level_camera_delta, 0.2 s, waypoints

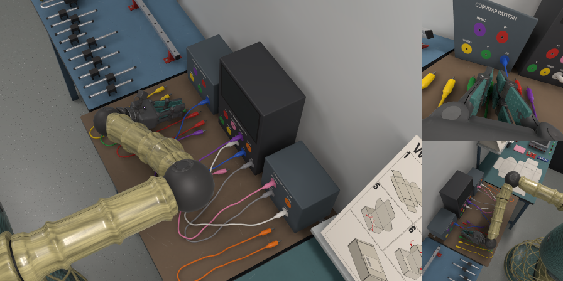R -106 1301 989, 84 31 45, 47 0 -88, 11. Camera 1333, 0 83 55, 100 0 0

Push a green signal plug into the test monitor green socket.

R509470492500500500489
